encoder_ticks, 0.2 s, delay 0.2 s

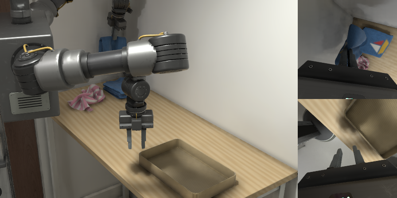R joints 105 28 -118 136 -66 -6 116, 373 -206 142, 0 0 -100, 97 -22 0, 34. L joints 123 51 -146 63 -82 13 113, 493 684 269, -11 32 -94, 32 -89 -34, 4. Torso joints 786. Base. Camera 59 -1417 867, 26 88 -41, 96 -28 0
3237,2369,703,3596,1295,1983,3372,34,3453,2623,387,2759,1110,2199,3329,4,786,0,0,2048

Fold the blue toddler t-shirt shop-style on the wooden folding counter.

3237,2369,703,3596,1295,1983,3372,34,3447,2627,383,2756,1116,2190,3326,0,786,0,0,2048
